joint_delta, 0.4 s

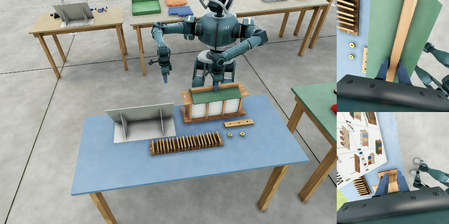R joints 112 35 -114 63 -69 88 92, 581 -285 296, 0 0 -100, -93 -38 0, 24. L joints 110 11 -116 74 -65 75 -12, 524 39 234, 0 -1 -100, -92 -38 0, 25. Torso joints 419. Base. Camera 1774 73 1203, -69 -20 -69, -23 97 -5

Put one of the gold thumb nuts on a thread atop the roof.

R502505500508499500503500 L501499501499501502499515 B500500500
